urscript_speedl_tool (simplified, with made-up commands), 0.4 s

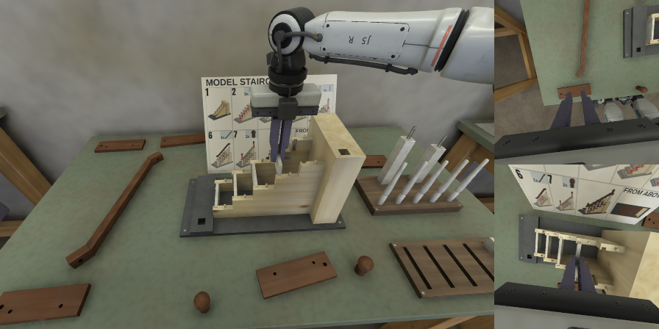R 72 337 407, 0 100 0, 100 0 6, 7. L -404 283 204, 0 100 0, 100 0 8, 22. Base. Head -5 42. Camera 1236, 0 67 74, 100 0 0

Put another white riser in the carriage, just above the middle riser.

right: speedl(in_tool([0.000, -0.001, 0.012, 0.00, 0.00, 0.00]), a=5)
right: rq_move(255)
left: speedl(in_tool([0.000, 0.000, 0.000, 0.00, 0.00, 0.00]), a=5)
left: rq_move(211)
set_base([0.000, 0.000, 0.000])
set_head([0.00, 0.00])
